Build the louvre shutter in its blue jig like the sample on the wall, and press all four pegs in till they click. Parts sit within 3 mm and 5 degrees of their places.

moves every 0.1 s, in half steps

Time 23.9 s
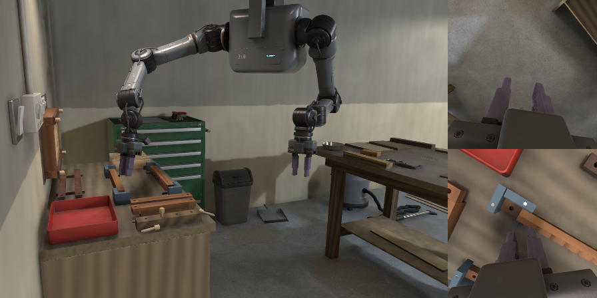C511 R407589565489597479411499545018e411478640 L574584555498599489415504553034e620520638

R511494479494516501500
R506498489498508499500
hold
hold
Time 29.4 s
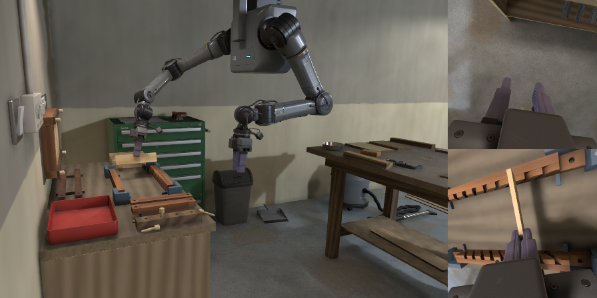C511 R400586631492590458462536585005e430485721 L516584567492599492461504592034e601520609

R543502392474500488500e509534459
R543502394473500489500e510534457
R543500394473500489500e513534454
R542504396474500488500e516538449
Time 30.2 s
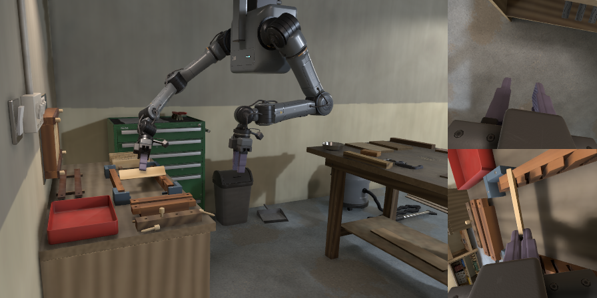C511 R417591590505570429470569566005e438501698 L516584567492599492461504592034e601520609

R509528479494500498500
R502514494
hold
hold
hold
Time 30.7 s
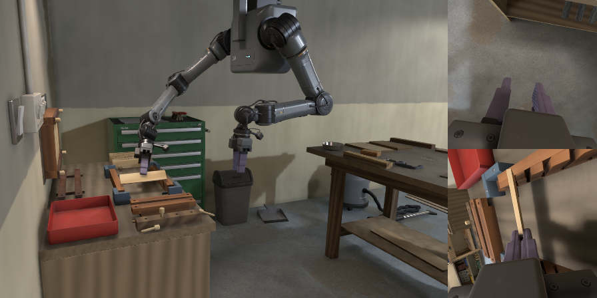C511 R418595587506568427471571564005e440504694 L516584567492599492461504592034e601520609

R501506496
R503514487500502500500
R509522479
R511526476
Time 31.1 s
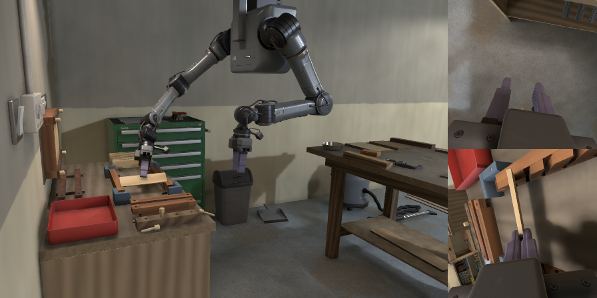C511 R419598584506568427471571564005e442505690 L516584567492599492461504592034e601520609

R509528475
R509528475
R510524477
R508518483
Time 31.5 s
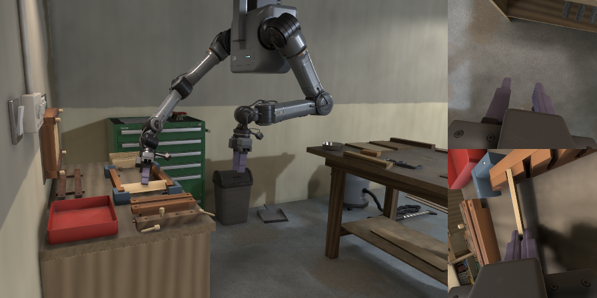C511 R421604579506568427471571564005e447508680 L516584567492599492461504592034e601520609

R503510492
hold
R500500500
hold
R500500500500500500510
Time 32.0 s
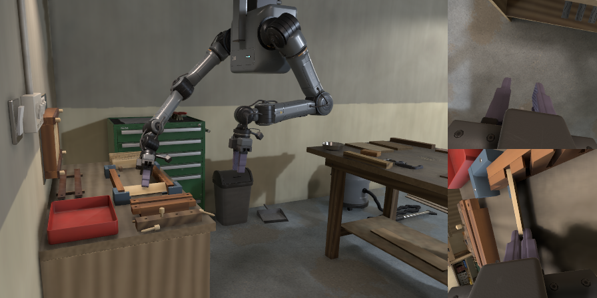C511 R422605578505568427471571564005e448508678 L516584567492599492461504592034e601520610

R500500500500500500509
hold
hold
R499498502
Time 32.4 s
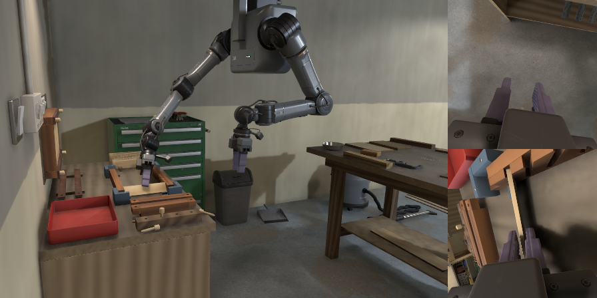C511 R422605578505568427471571564014e448508678 L516584567492599492461504592034e601520610

R493484515
R484470533
R471468564508500503500
R463472588515500507504e455466582
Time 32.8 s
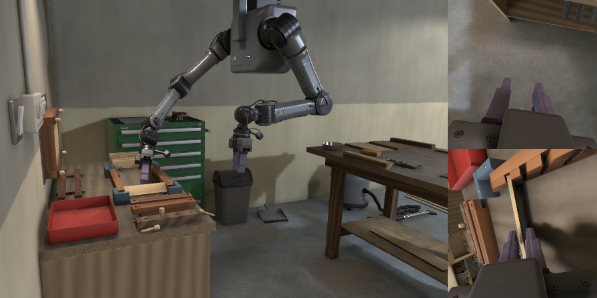C511 R419601583505569428471570565014e443506690 L516584567492599493461504592034e601520610

R460482601520498507500e459460577
R458494604521498509500e469464567
R460500605523500510500
R458498607524500511500
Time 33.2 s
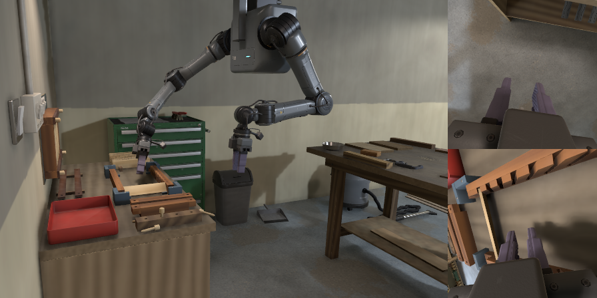C511 R409598609499581441466555576018e436498706 L516584567492599493461504592034e601519610

R457496606524500511500
R457498606525500509500e483464545
R457498606524500508500e486462542
R457496606523500510500e491468541
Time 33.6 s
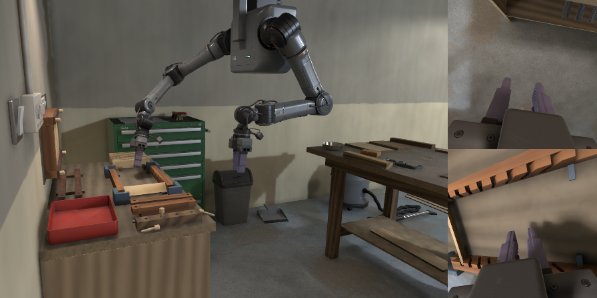C511 R399597632492590457462537585018e432490717 L516584567492599492461504592034e601520610

R458496607524498511500e494468541
R458496607524498511500
R457494606524500511500
R457496606523502510500
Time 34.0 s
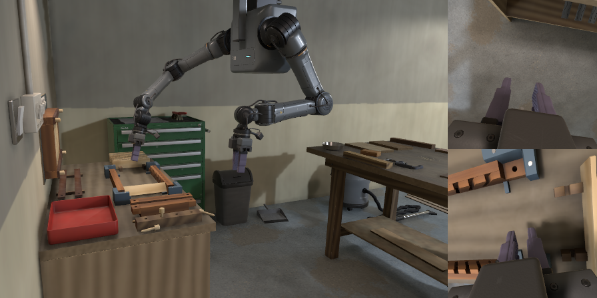C511 R390596657484595474459517590018e431484726 L516584567492599493461504592034e601519609

R460496595521500509500e497478523
R467496583520500507500e497476518
R475496562515500507500e499486512
R485498539510500503500
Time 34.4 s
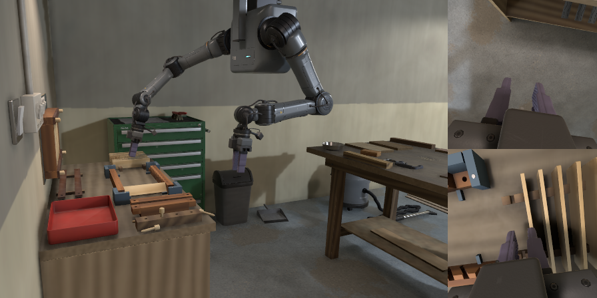C511 R383595675478597488459502591018e431480731 L516584567492599493461504592034e601519609

R492500517
R498500503502500501500
hold
hold
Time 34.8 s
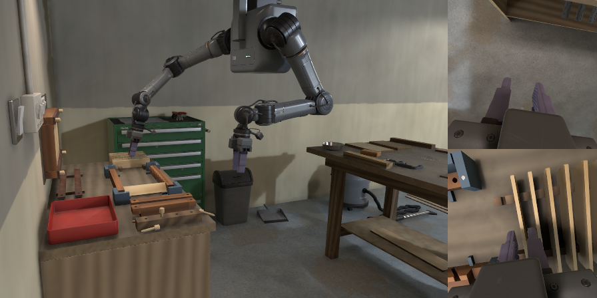C511 R382595677478597490459500591018e431480731 L516584567492599492461504592034e601519609

R500518500
R500536500
R501540498
R501530498
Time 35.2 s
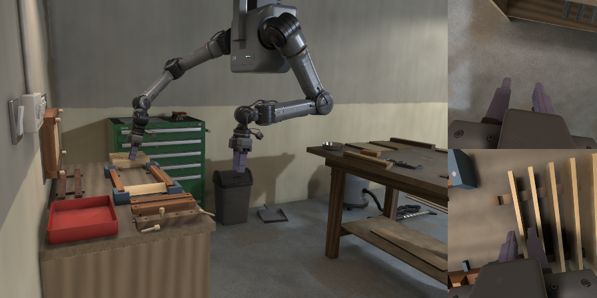C511 R382601677478597490459500591018e432483728 L516584567492599492461504592034e601519609

R500516500
hold
hold
R499500502500500500482
hold
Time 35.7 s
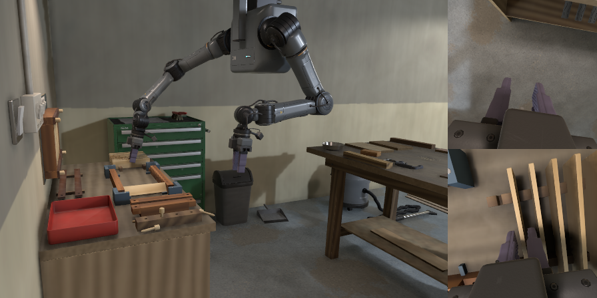C511 R382603677478597490459500591018e432485727 L516584567492599492461504592034e601519609

hold
hold
hold
hold
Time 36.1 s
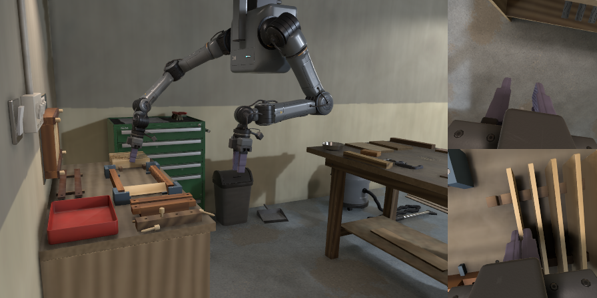C511 R382603677478597490459500591005e432485727 L516584567492599492461504592034e601519609

R500496500
R500476500
R500452497
R503428490497500500500
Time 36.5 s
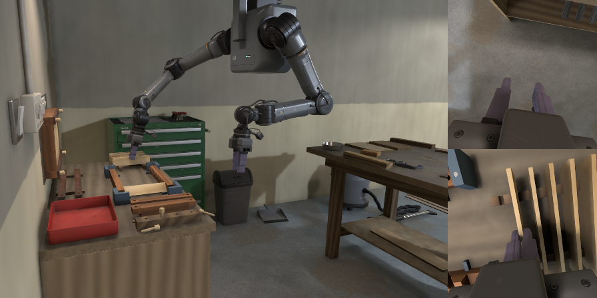C511 R382599677477597490459500591005e432482730 L516584567492599492461504592034e601519609

R511418476494500498500e494456531
R522444441486500492500e492476507
R535478408477500487500e495504486
R546498391474500488500e498518476
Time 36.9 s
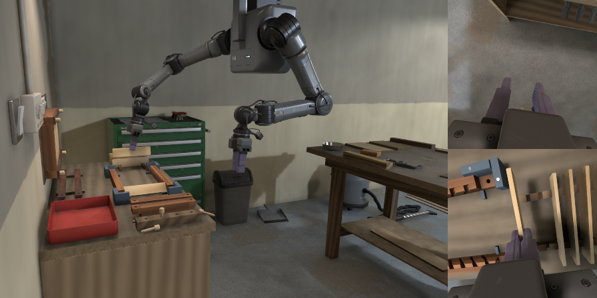C511 R386585665482596480459512591005e431477732 L516584567492599492461504592034e601520609

R544502393473500489500e498520473
R542504393471500488500
R540504395473500486500
R543504394474500488500
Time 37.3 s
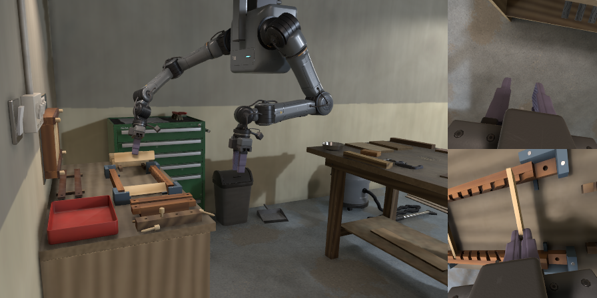C511 R396586641491591460461534586005e431483725 L516584567492599492461504592034e601519609

R543502394473500489500
R542502396473500489500e505528461
R542502396473500489500
R540502395473500489500
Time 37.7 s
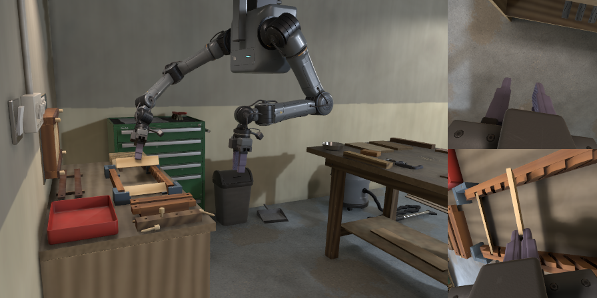C511 R406587617499582442465554577005e432490716 L516584567492599492461504592034e601519609

R540510399474500488500
R534522413477500490500
R527532432483500492500
R517534458488500496500
